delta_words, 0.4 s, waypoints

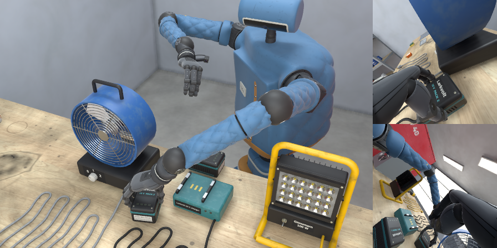R 3 707 1138, -7 73 -68, 26 -64 -72, 0, tips 14 41 122, 24 49 124, 6 52 125, -13 51 121. L -149 890 823, 1 100 6, 99 0 -17, 70, tips 17 -4 124, 28 -90 125, 6 -91 124, -17 -91 121. Camera 943, -2 60 80, 100 3 0

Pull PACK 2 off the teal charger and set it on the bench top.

R left 1 tipaway 0t500500499i500503500m500499499r500500500 L up 2 tipaway 0 close 15t503465495i498520499m500510499r500505500
